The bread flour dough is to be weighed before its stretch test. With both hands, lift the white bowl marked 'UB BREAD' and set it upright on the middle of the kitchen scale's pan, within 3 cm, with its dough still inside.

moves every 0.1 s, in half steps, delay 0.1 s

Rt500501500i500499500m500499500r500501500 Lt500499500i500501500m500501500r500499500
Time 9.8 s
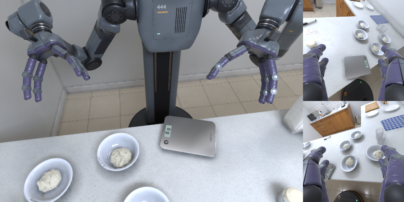C547 R424600362534548419407531480151t522413676i522587676m478587676r478413676e413654476 L564602358455561435411474538151t522588676i522412676m478412676r478588676e638642456

R502502500500500498500t500509500i500491500m500491500r500509500 L494504498502500502500t500491500i500509500m500509500r500491500
R502508500502500496500t500512500i500488500m500488500r500512500 L486510495504502504500t500488500i500512500m500512500r500488500
R504518498507500491500t500510500i500489500m500489500r500511500 L471520488507506509500t500489500i500511500m500511500r500489500
R506528496509500485500t500507499i500490499m500490499r500510499 L452530478511510515500t500493500i500511500m500511500r500489500
R508540495514500481500t500505500i500489500m500489500r500511500 L434540467517512519500t500495500i500511500m500511500r500489500e463524467
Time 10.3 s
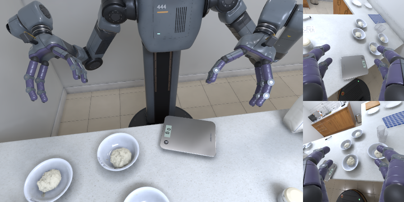C547 R426603362537549421410538481126t522427676i522572676m478572676r478428676e414655477 L557607356448561441415466540127t522573676i522427676m478427676r478573676e635643453

R512552495520500476500t500505500i500489500m500489500r500511500 L423546460522512522500t500495500i500511500m500511500r500489500e451526456
R512560495522500472500t500507500i500488500m500488500r500512500 L415548457524514522500t500494500i500511500m500511500r500489500e446524452
R512564495524502472500t500508500i500489500m500489500r500511500 L413548455524514520500t500493500i500511500m500511500r500489500e442520449
R512564497526502474500t500509500i500489500m500489500r500511500 L413546455527514518500t500492500i500511500m500511500r500489500e440516445
R514564497526502474500t500509500i500488500m500488500r500512500 L413546455527514516500t500491500i500512500m500512500r500488500e438510443
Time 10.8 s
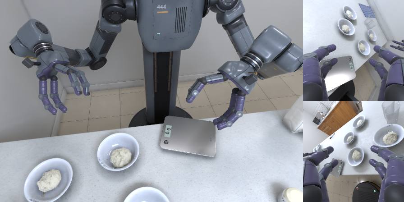C547 R430620361549554432422562493097t522438676i522554676m478554676r478446676e418656480 L534620345430561463428442539099t522563676i522445676m478445676r478555676e620649438

R514564495528502474500t500509500i500488500m500488500r500512500 L415550457529514514500t500491500i500512500m500512500r500488500e436506445
R514564495530502476500t500509500i500488500m500488500r500512500 L415552457531514513500t500491500i500512500m500512500r500488500e432500444
R517564493530504478500t500509500i500488500m500488500r500512500 L415554461531514511500t500491500i500512500m500512500r500488500e432494444
R519562491532504480500t500511500i500495500m500495500r500505500 L418556465532514507500t500490500i500505500m500505500r500495500e434490447
R521556490529504482500t500512500i500495500m500495500r500505500 L424558472532514505500t500488500i500505500m500505500r500495500e436486451
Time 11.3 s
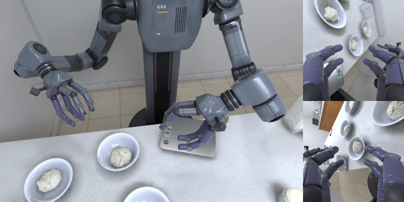C547 R434638359560559446438577515065t522453676i522538676m478538676r478462676e419656481 L510634335421560492440425528067t522548676i522462676m478462676r478538676e602648423

R519550487527504486500t500512500 L429560480532514503500t500488500i500504500m500504500r500496500e437482455
R517542489523504488500t500503499i500491498m500491498r500509498 L443556487528512498500t500497499i500507499m500507499r500493499e447482462
R515532491519504491500t500511497i500479494m500479494r500521494 L456546495524510498500t500489497i500520495m500520495r500480495
R513522493512502495500t500504499i500495499m500495499r500505499 L472532500516506497500t500495499i500505499m500505499r500495499
R508512495508502497500t500501501i500508502m500508502r500492502 L484520501508504497500t500487498i500511497m500511497r500489497
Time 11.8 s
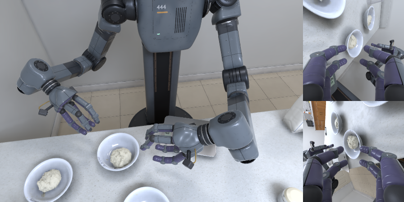C547 R439648357565562456447578532034t522469674i522522673m478522673r478478673e417656478 L496648333421559517443420515037t522532674i522476673m478476673r478524673e589643413

R504506498 L494512502504502498500t500502501i500489502m500489502r500511502
hold
hold
R500498500 Lt500502501i500496501m500496501r500504501
Ri500499500m500499500r500501500 Li500500501m500500501r500500501
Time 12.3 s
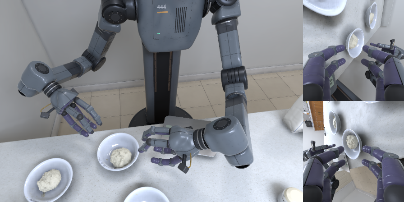C547 R440649357565562457448578534050t522466676i522534676m478534676r478466676e417656477 L495649333422560519442420514049t522534676i522466676m478466676r478534676e588643413

R504506496t500505500i500495500m500495500r500505500 L496506502t500496500i500504500m500504500r500496500
R510516495 L488516505t500495500i500505500m500505500r500495500
R519530489t500505500i500495500m500495500r500505500 L475530508t500495500i500505500m500505500r500495500
R523542486t500505500i500495500m500495500r500505500 L467542509t500495500i500505500m500505500r500495500
R527548484t500505500i500495500m500495500r500505500 L465548511t500495500i500505500m500505500r500495500
R527548484t500505500i500495500m500495500r500505500e520510500 L465548509t500495500i500505500m500505500r500495500
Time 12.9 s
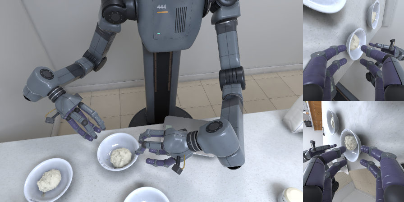C547 R444657354565562457448578534035t522473676i522527676m478527676r478473676e419657478 L489657335422560519442420514035t522527676i522472676m478472676r478528676e585645415

R523542484500500500500t500505500i500495500m500495500r500505500e520510498 L469542508t500495500i500505500m500505500r500495500
R521532488t500504500i500495500m500495500r500505500 L475534506t500495500i500505500m500505500r500495500
R515524491t500504500i500495500m500495500r500505500 L486524505t500495500i500505500m500505500r500495500
R510516497t500504500i500495500m500495500r500505500 L492516503t500495500i500505500m500505500r500495500
R504508498t500504500i500495500m500495500r500505500 L496508502t500495500i500505500m500505500r500495500
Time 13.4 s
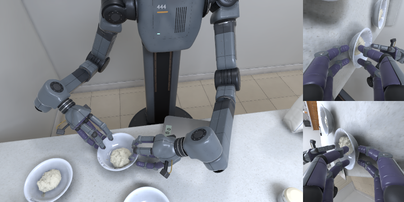C547 R449666350565562457448578534020t522481676i522520676m478520676r478480676e423659478 L482666336422560519442420514020t522519676i522480676m478480676r478520676e582647416

Rt500504500i500495500m500495500r500505500 L498502502t500496500i500505500m500505500r500495500
Rt500504500i500495500m500495500r500505500 Lt500495500i500505500m500505500r500495500
Rt500504500i500495500m500495500r500505500 Lt500501500i500505500m500505500r500495500
R502500500t500504500i500495500m500495500r500505500 L500502500i500505500m500505500r500495500
Rt500504500i500495500m500499500r500505500 Li500505500m500505500r500499500
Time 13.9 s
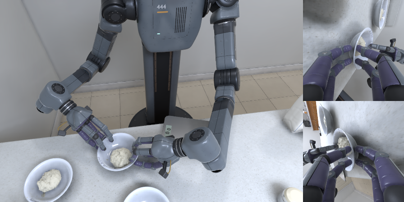C547 R450667350565562457448578534006t522487676i522513676m478513676r478488676e423659478 L482667336422560518442420514009t522515676i522487676m478487676r478513676e582647416

Rt500502500i500499500m500501500r500505500 Li500505500m500505500
Ri500498499m500498499r500501499 Lt500499500i500501499m500501499r500497499
Rt500509496i500485493m500484493r500513494 Lt500490496i500512493m500513493r500484493
Rt500517491i500473486m500472486r500524487 Lt500482492i500523487m500524486r500472486
Rt500522488i500467481m500467482r500531482 Lt500479489i500528483m500531481r500466481
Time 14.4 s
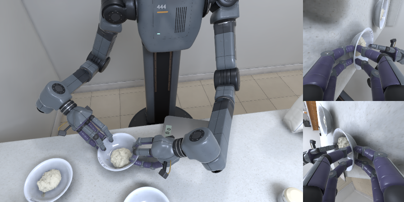C547 R450667350565563457448578534002t522490676i522510676m478511675r478491676e423659478 L482667336422560518442420514001t522513675i522494674m478491675r478512676e582647416

R500494500 L500494500t500480490i500528484m500531482
R500488500i500468482 L502490502
R504480500498498498500 L506480504500498502500r500468482e500506506
R512470501498496498500 L513470507502496502500
R522462502498492496500 L527464514502492502500
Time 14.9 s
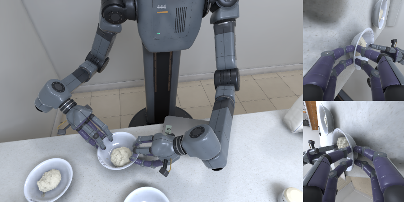C547 R451663350565564458446577534001t522490675i522510676m478511675r478491675e421659476 L483663337422561517441421513000t522513675i522494674m478491675r478511676e583648417

R534460503498488496500 L542462521500488504500
R550460504498482498500e493502467 L558462529500482504500
R562462505500476498500e493502457 L571464536502478504500
R574468506500472496500e494500451 L585468543502474504500e562534573
R584474507498470496500e494500449 L592474549502472504500e565532587
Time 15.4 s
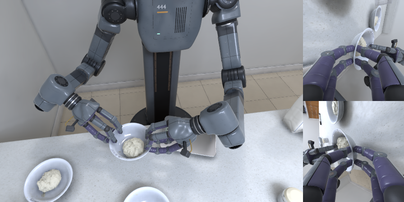C547 R466654352571564472440577523001t522490675i522510675m478511675r478492675e417658466 L500654345421561501439421502000t522513675i522494674m478491675r478511676e598655431

R590478507498468496500e498502444 L594480552502470504500e567526596
R594482505500466496500e505502438 L596484552502468504500e564518601
R596488504500466496500e513502435 L596488552502468502500e560512609
R598492504500466494500e521502433 L596494552500468502500e555504617
R600496506500466494500e527504432 L594498552500468504500e548498622
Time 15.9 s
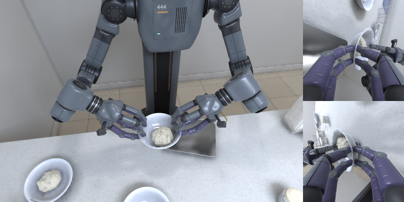C547 R491650354577564496436577504001t522490675i522510675m478511675r478492675e418658448 L526650358424561476442421483000t522513675i522494674m478491675r478511676e615659459

R602498506500466496500e535504433 L592502551500468504500e546488626
R598502506500468496500e541502437 L586506549500470502500e559466621
R588508503500472496500e542502447 L575508542500472502500e547460614
R572512504500476496500e539502459 L561512535500478504500
R556514502500482496500e522498470 L546516526500484504500
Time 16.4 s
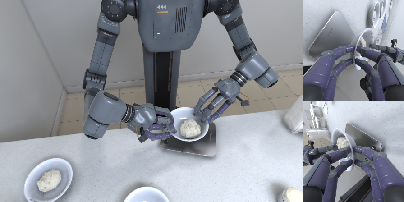C547 R516652356575564518438577485001t522490675i522510675m478510675r478491675e428657430 L548651370434560456449420467000t522513675i522494674m478491675r478511676e627651491

R538516501500488496500e504494480 L531518516500488502500
R518514499e491494491 L515516509
R506510500502498494500m500469483e490496501 L506512502498498502500
hold
Li500527485
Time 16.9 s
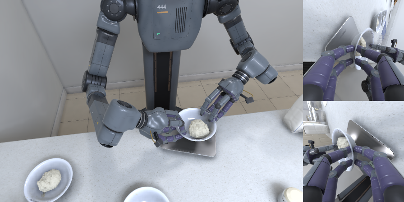C547 R522655356574564522439577482001t522490675i522510675m478511675r478491675e427656427 L553655372437561452451420464000t522513675i522494674m478491675r478511676e626650499

L500500500498502504500
hold
R500498500502500494500
L498498502498500504500
hold
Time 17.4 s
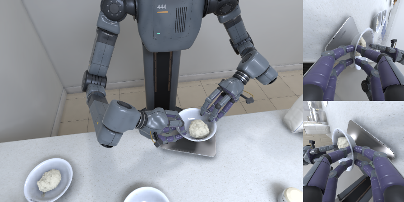C547 R522655356575563522440578482001t522490675i522510676m478511675r478491675e427656428 L553655372436560452452420464000t522513675i522494674m478491675r478511676e625650499

hold
R500506500 L500508500
R500516500 L500518500
R500524500 L500524500
R500524502 L498524502
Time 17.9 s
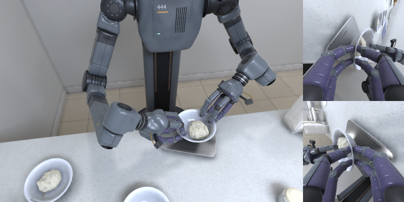C547 R522658356574563522440578482001t522490675i522510675m478511675r478491675e427656429 L553658372436560452452420464000t522513675i522494674m478491675r478511676e625650501

R500520502 L498522502
R500516500 L498516502
R500510500 L500510500
R500506500 L500506500
hold
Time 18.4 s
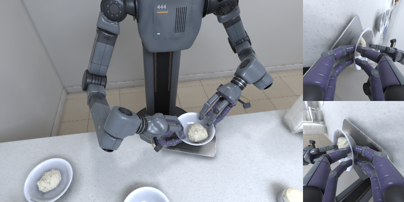C547 R522663356575563522440578482001t522490675i522510675m478511675r478491675e426657430 L553663372436560452452420464000t522513675i522494674m478491675r478511676e624650502

hold
Li500526485m500532481r500467481
hold
R500498500500500498500t501517491i499476487m499477488r499524487 L498500500500500500500t500485493i500520489m500524487r500474487
Rt500506498i500491497m500492497r500509497 Lt500495498i500507497m500509496r500491496
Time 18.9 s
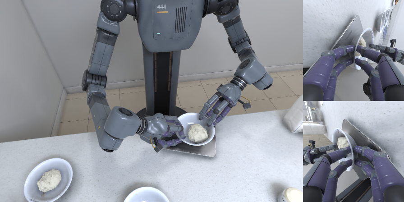C547 R522663356574563522439577482001t522490675i522510676m478511675r478491675e426656430 L553663372436560452452420464000t522513675i522494674m478491675r478511676e624650502

Rt500499500i500501500m500501500r500499500 Lt500501500i500499500m500499500r500501500
R500500500t500498500i500502500m500502500r500498500 Lt500502500i500498500m500498500r500502500
Rt500497500i500503500m500503500r500497500 Lt500503500i500496500m500496500r500503500
Rt500496500i500504500m500504500r500496500 Lt500504500i500495500m500495500r500504500
Rt500490500i500512500m500512500r500488500 Lt500509500i500486501m500488500r500511499
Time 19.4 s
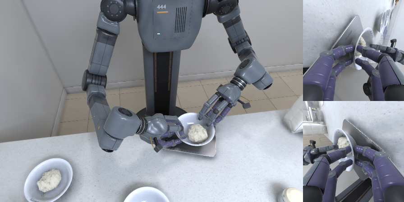C547 R522662356575562522440578482008t522486676i522513676m478514676r478488676e426657430 L553663372436560452452420464008t522517675i522490674m478488675r478515676e624650502

Ri500510500m500509500 Lt500506501m500489501r500509500
Li500490502r500506500
Rt500498500
L502498500
R494490500r500499500 L506490504i500499500
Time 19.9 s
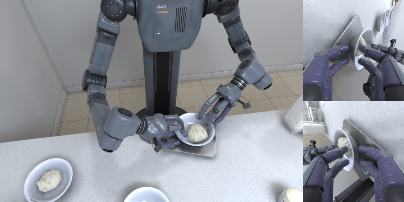C547 R522662356575562522440578482027t522477676i522523676m478523676r478477676e426657430 L553663372436560452452420464027t522523676i522477676m478477676r478524676e624650502

R486478497 L511480509
R476464494e495494488 L519464516
R467452491e493490483 L526452520
R459438487e484480477 L534438527
R455430486e460464469 L538430529
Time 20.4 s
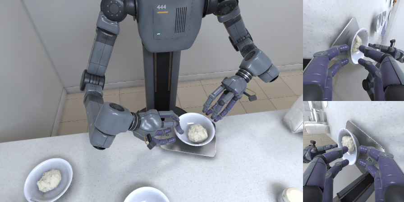C547 R515652354575562522441578482027t522477676i522523676m478523676r478476676e424654427 L559652377436560452452420464028t522523676i522477676m478477676r478524676e626647506

R453430486e448454468 L538430529
R455434486e448452472 L536436527
R463446489e464462477 L528446522
R475460492e483478485 L523460516
R486478497e497492492 L513478507
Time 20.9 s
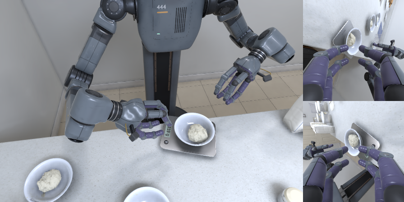C547 R504636351575562522440578482027t522477676i522523676m478523676r478476676e413644420 L568636383436560452452420464028t522523676i522477676m478477676r478524676e628644508

R496494498
hold
hold
hold
hold
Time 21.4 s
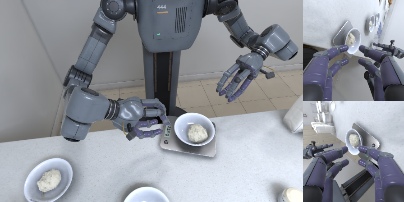C547 R503635351575562522441578482027t522477676i522523676m478523676r478476676e413644420 L569635383436560452452420464028t522523676i522477676m478477676r478524676e628644508

hold
hold
hold
hold
hold
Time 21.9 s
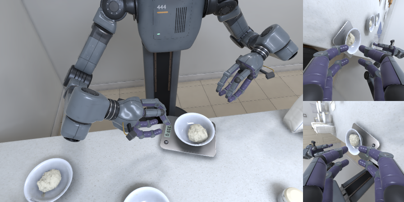C547 R503635351575562522440578482027t522477676i522523676m478523676r478476676e413644420 L569635383436560452452420464028t522523676i522477676m478477676r478524676e628644508

done
